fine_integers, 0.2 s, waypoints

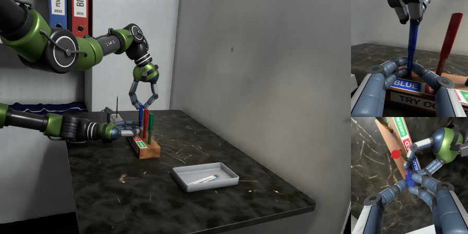R 564 256 901, -7 0 -100, -98 20 7, 4, tips 0 -13 145, 12 12 147, -12 5 145. L 556 251 814, 97 26 0, 26 -97 -1, 4, tips 0 11 145, 12 -10 147, -12 -10 146. Base. Camera 347 -709 1161, 33 90 -29, 94 -31 9
56426,25614,90052,19478,-23958,-740,430,0,-1292,14506,1151,1246,14675,-1152,451,14469,55603,25122,81424,-20806,-2629,-20806,398,0,1140,14490,1152,-965,14651,-1152,-970,14636,0,0,0

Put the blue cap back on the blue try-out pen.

56472,25640,90167,19465,-23957,-732,0,0,-192,14056,1152,146,14275,-1151,-49,14219,55548,25185,81376,-20861,-2745,-20800,0,0,-760,13540,1151,735,13801,-1151,780,13786,1,-15,-1
